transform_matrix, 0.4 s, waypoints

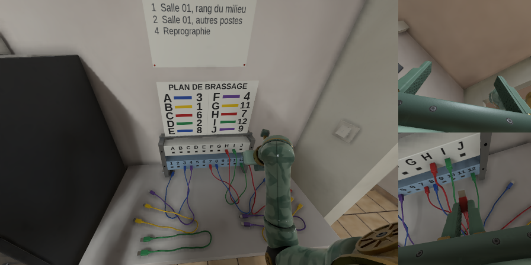R 411 -407 1060, 57 -24 -79, -41 -91 -1, 13. L 219 349 1302, 0 -14 99, -90 -44 -6, 110. Base. Head -25 32. Camera 125 -38 1466, 77 -36 -53, -42 -91 0
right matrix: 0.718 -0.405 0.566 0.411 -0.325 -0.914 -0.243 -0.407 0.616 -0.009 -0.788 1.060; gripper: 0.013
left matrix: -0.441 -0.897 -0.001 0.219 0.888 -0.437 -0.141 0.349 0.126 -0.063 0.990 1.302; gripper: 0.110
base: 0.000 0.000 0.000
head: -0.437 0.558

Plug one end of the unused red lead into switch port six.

right matrix: 0.775 -0.360 0.519 0.465 -0.303 -0.933 -0.194 -0.274 0.554 -0.007 -0.833 1.024; gripper: 0.000
left matrix: -0.441 -0.897 -0.001 0.219 0.888 -0.437 -0.142 0.349 0.127 -0.063 0.990 1.301
